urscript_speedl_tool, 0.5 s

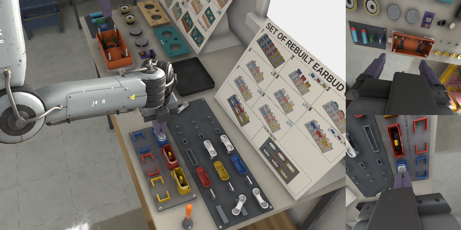R -40 737 593, 0 100 0, -93 0 -37, 5. L -242 606 1039, 0 100 0, 36 0 -93, 94. Base. Camera 1552, 0 75 66, 100 0 0

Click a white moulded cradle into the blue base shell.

speedl(in_tool([0.000, 0.002, 0.023, 0.00, 0.00, 0.00]), a=5) # right
rq_move(235) # right
speedl(in_tool([0.000, 0.000, 0.000, 0.00, 0.00, 0.00]), a=5) # left
rq_move(0) # left
set_base([0.000, 0.000, 0.000])
